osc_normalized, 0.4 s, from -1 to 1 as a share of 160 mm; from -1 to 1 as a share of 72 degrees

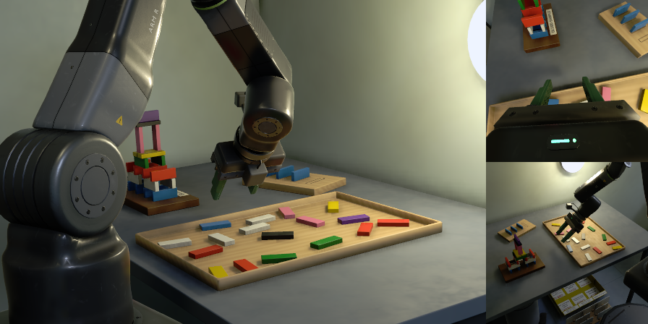R 504 241 861, 19 68 -71, 96 -27 0, 60. Camera -334 -836 1194, 61 76 -20, 77 -63 -5

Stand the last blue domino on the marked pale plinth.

[-0.316, -0.113, -0.113, 0.000, -0.001, -0.070, -0.09]
